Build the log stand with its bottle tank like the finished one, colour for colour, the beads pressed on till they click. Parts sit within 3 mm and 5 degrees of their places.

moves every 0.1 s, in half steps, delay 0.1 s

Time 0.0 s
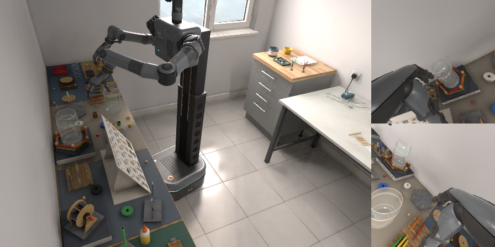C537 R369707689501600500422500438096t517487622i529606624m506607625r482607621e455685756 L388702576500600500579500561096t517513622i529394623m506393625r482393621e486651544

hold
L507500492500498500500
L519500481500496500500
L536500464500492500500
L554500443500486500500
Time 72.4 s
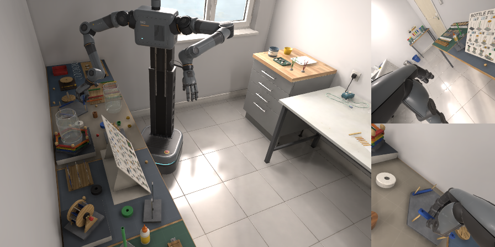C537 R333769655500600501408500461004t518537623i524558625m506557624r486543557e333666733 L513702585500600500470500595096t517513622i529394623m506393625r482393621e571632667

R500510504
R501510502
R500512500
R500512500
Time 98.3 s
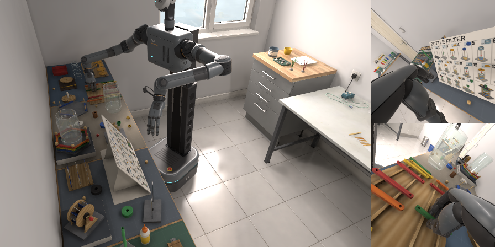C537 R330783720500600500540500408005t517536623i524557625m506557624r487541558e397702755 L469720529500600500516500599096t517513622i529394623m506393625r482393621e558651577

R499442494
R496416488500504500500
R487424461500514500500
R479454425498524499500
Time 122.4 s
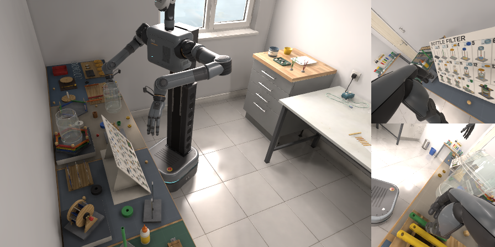C537 R380779692500600500541500409017t517530624i525563625m506564625r487540566e419695773 L470720529500600500516500599096t517513622i529394623m506393625r482393621e558651577

R500500500
hold
hold
hold
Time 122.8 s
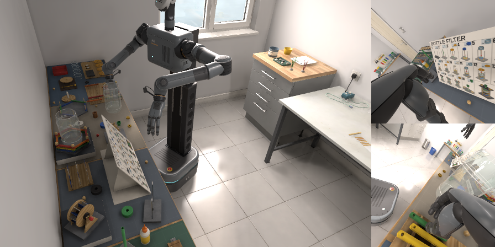C537 R380779692500600500540500409017t516530624i525563625m506564625r487540566e419695773 L470720529500600500516500599096t517513622i529394623m506393625r482393621e558651577

hold
hold
R498500506t501500500
R495500511
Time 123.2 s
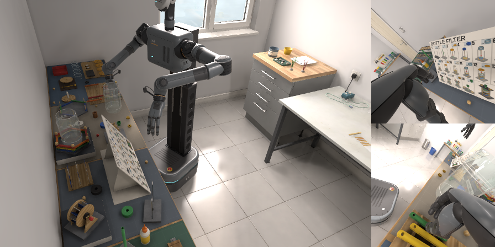C537 R380779692500600500540500409017t516530624i525563625m506564625r487540566e419695773 L470720529500600500516500599096t517513622i529394623m506393625r482393621e558651577

R494500513
R494500513t500499500
R493500515
R495500511
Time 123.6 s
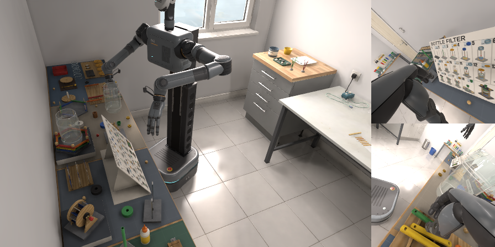C537 R379779694500600500540500409017t517530624i525563625m506564625r487540566e420694774 L469720529500600500516500599096t517513622i529394623m506393625r482393621e558651577

R502496501
R504492493
R503494492
hold
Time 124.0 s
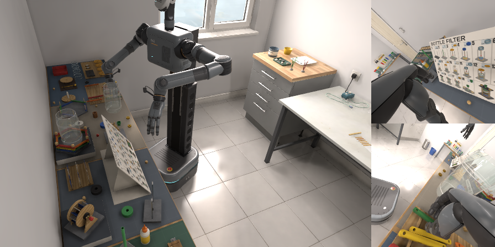C537 R379779695500600500540500409018t517530624i525563625m506564625r487540566e420693774 L469720529500600500516500599096t517513622i529394623m506393625r482393621e558651577

hold
hold
R501502498
R500504496
R500508496
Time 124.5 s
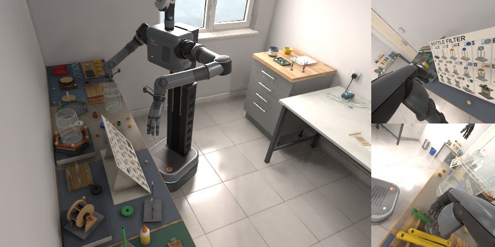C537 R379779694500600500541500409018t517530624i525563625m506564625r487540566e420693774 L469720529500600500516500599096t517513622i529394623m506393625r482393621e558651577

R501510498
R500510500499500502500
R499508502
R500508500
